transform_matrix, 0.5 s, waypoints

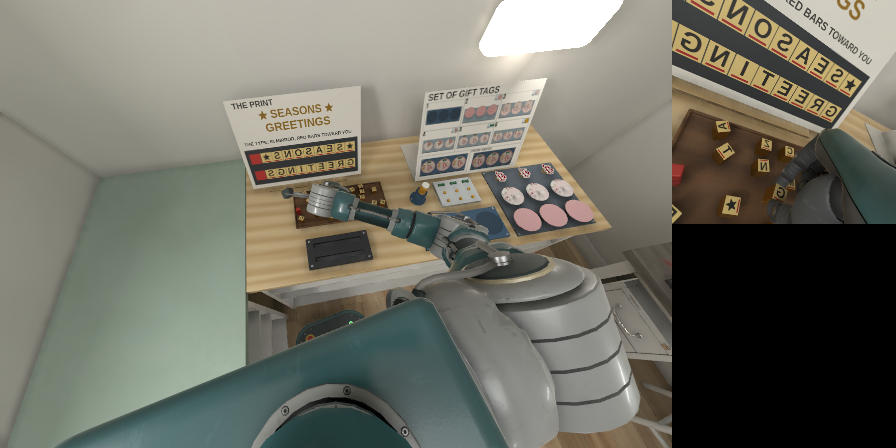R 497 -133 852, 0 1 -100, 86 -52 0, 3, tips 15 33 124, 16 59 126, 6 44 71, -10 40 63, -21 39 57. Base. Head -20 64. Camera 111 -24 1520, 41 -15 -90, -34 -94 0
matrix: 0.517 0.856 0.003 0.497 0.856 -0.517 0.012 -0.133 0.012 -0.004 -1.000 0.852; gripper: 0.003; thumb: 0.015 0.033 0.124; index: 0.016 0.059 0.126; middle: 0.006 0.044 0.071; ring: -0.010 0.040 0.063; little: -0.021 0.039 0.057
base: 0.000 0.000 0.000
head: -0.350 1.118

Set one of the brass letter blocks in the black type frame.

matrix: 0.352 0.936 0.000 0.395 0.936 -0.352 0.008 -0.157 0.008 -0.003 -1.000 0.867; gripper: 0.000; thumb: 0.016 0.044 0.121; index: 0.017 0.047 0.121; middle: 0.007 0.044 0.066; ring: -0.010 0.040 0.058; little: -0.021 0.040 0.053
